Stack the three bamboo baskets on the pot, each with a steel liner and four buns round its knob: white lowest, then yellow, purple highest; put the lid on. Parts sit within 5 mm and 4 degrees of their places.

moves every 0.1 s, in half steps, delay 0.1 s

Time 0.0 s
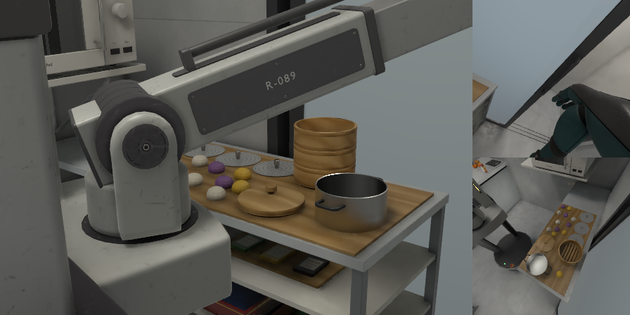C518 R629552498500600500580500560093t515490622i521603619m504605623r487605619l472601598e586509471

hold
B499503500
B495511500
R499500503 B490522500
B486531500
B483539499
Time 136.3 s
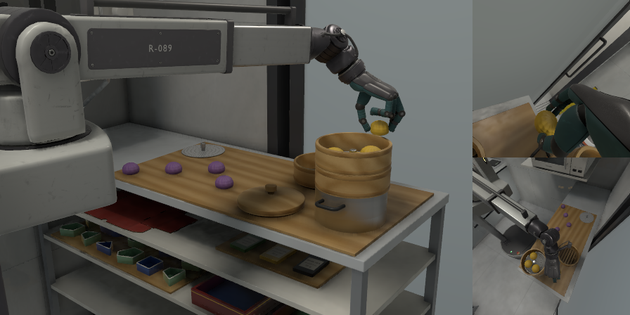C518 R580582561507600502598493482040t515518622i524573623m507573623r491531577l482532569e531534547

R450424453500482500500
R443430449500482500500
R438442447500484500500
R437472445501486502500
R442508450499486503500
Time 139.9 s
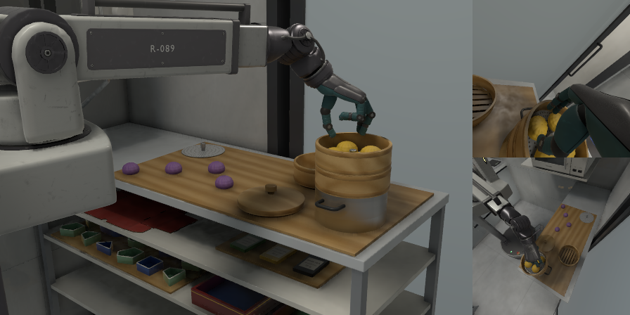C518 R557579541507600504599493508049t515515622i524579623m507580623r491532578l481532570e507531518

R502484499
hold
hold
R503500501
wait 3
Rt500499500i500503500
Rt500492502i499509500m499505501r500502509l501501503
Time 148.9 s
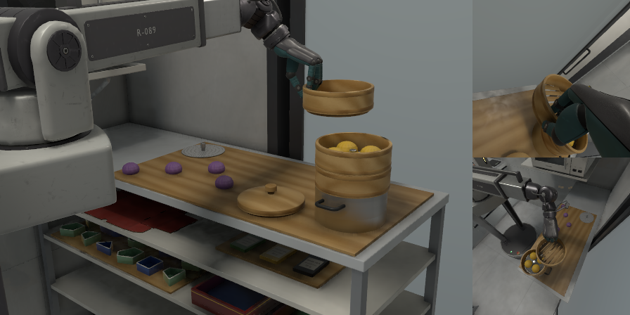C518 R539565566505600498598494482000t517539621i523555621m503551622r487551619l473555607e493518548

R515502407498510501500
R512504417498508501500
R509512443
R506522471
R504520489t498532481r501496498
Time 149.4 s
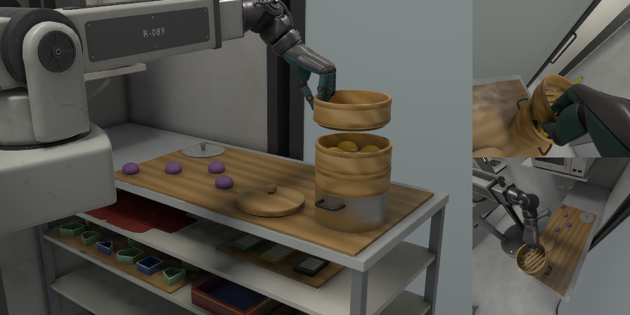C518 R542567543504600497597495474000t517539621i523555621m503551622r487551619l473555607e495519530

hold
hold
R504514498
R506526495
R506528493
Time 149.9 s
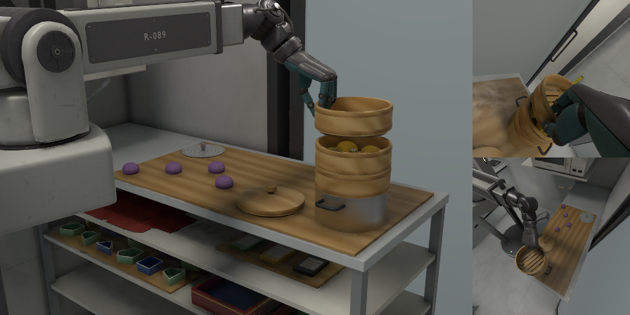C518 R542571541504600497597495474000t517539621i523555621m503551622r488551618l473555607e495522529

R503524497
R502522499501500502500
R502518499
R502510499
Rt497532482m501491495r501497499
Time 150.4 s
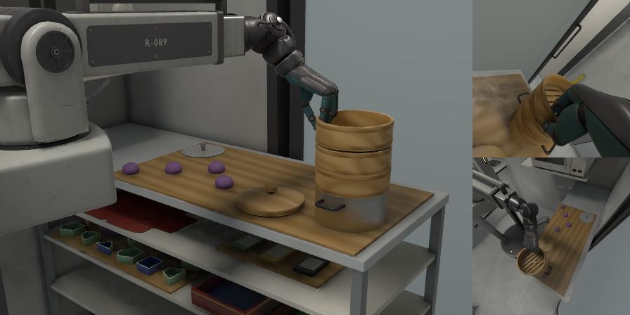C518 R543577540503600497597496474000t517539621i523555621m503551622r488551618l473555607e496527528

hold
hold
R503502501t498517492i498491496m502495497r500498499l500499500
R503504501t501500500i500501500m501500500r499500500l500499500
Rm500501500r500501500l500501500
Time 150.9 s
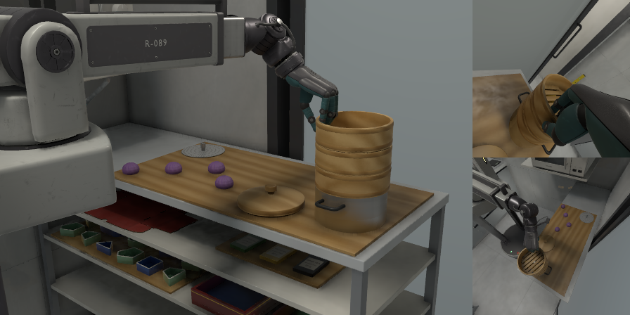C518 R543578540503600497597496474000t516539622i522555621m503551622r488551619l473555607e496527528

R502502499t500499500i501500500m500501500r500501500
Rm500501500r500502500l500502500
R502502499t499499499i500501500m500502500r500502500l500502500
Rt499496499i500504501m500505500r500505500l500505500
Rt498492500i499509502m500510501r500507500l499512501
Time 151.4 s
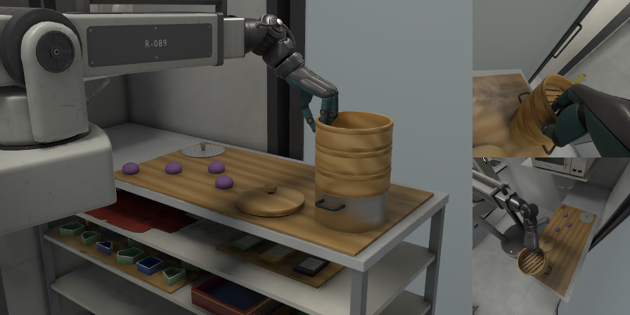C518 R543578540503600497597496474004t517536622i523558622m503553622r488553619l474557607e496528528

Rt498490500i499510501m501512500r500507500l500508500
Rt499494500i498506500m501509500r500509500l500507500
Rt499498500i499502500m501505500r500508501l500504500
R502496499l499503500
R502482499
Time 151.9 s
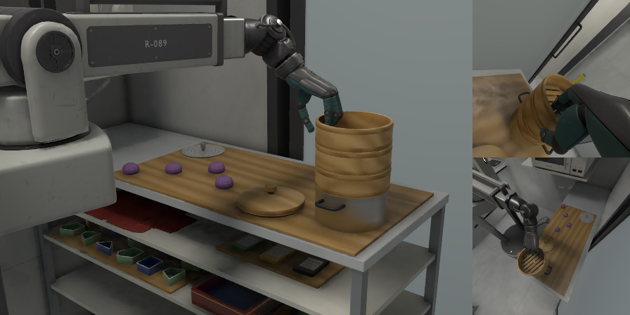C518 R543578540504600497597496474024t515527621i521567623m504566622r488565619l473568608e496528528

R503466501
R503452501
R502448499
R502454499
R502468499
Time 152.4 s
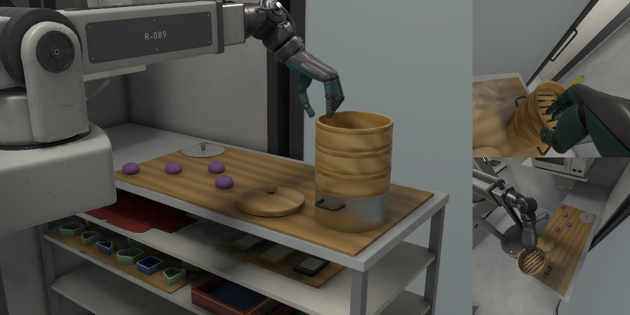C518 R543568541504600497597496474024t515528622i521567623m504567623r488567620l473569608e496520528

R502486499
hold
hold
hold
Rt500495502i500506501m500503501r500499499
Rt500484503i501519500m500514502r500489495l501495500
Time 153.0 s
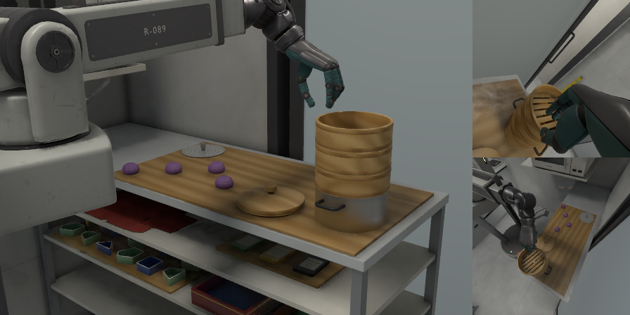C518 R543564540503600497597496474024t515528622i521568623m504567623r488567620l473569608e496516528

Rt500471502i502529498m501527502r501478484l505479493
Rt500470499i502525497m502530500r503468467l508469479
Rt500478498i502519496m502525498r503476465l507472470
Rt500488498r502488479l504484470
Rl502495483
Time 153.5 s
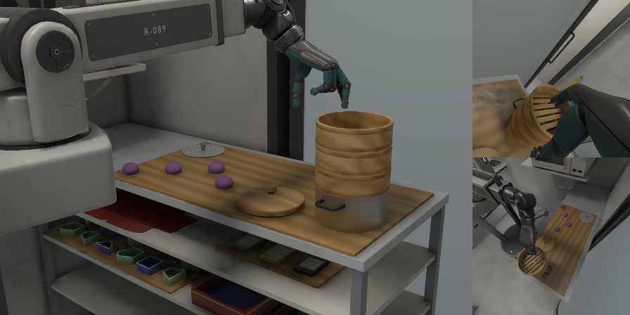C518 R543564540504600497597496474092t515494623i524600620m506601624r491533585l480536585e496516528

Rr500499497l502499493
R503494501t500501500i500498501m500498500r500499495l502499496
R500476504500496500500t500505500i500494502m500494500
R493464514500492500500t500509500i500492503m500491500
R478474539500486500500t500510500i500490503m500490500
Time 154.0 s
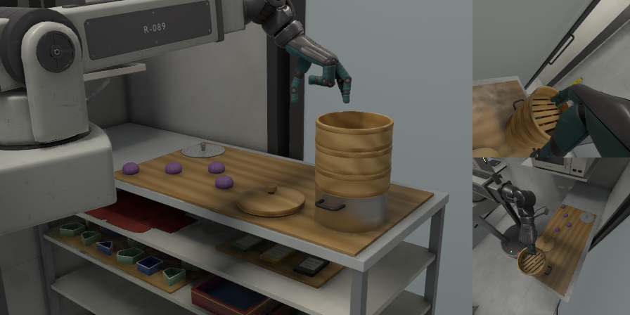C518 R542561541504600497597496476091t515494623i524599620m506601623r491532579l482533571e496514528

R464492565500480500500t500509499i500490502m500489500
R455514580501476502500t500509499i500489501m500489500
R452530586501474502500t500510500i500489501m500489500
R452538586501472502500t500510500i500489500m500489500
R452538588501470502500t500508500i500489500m500489500
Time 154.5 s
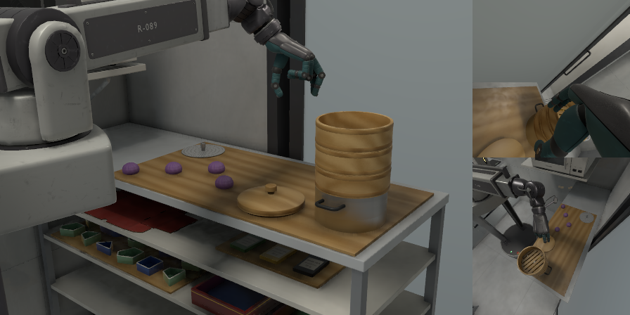C518 R531563561504600497600496497060t515508622i524583623m506584623r491532578l482532570e487514538

R452538588501468502500t500506500i500491500m500489500
R452536586501466502500t500506500m500489500
R452538586502464504500t500507500i500494500m500495500
R452538586502464504500t500508500i500495500m500496500
R450538587501464502500t500508500
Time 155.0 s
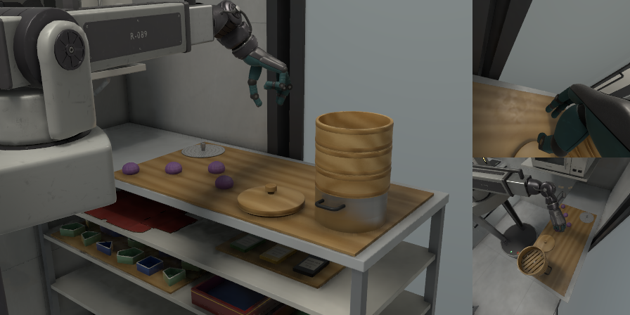C518 R517573585503600498596498528036t515519622i524571623m506570623r491532578l482532570e478522552

R452536588503464501500t500502499i499496499m500496499
R452538588503462503500t501511496i499492498m500492497r500499496l501499498
R452538586502462504500t500502500i500501500m501500500r500499500l500500501
R452536586501464502500t500504500i500500501m500499500r500500499l500500501
R452536588501464502500t501508499i500497500m500498500r500499497l501500498
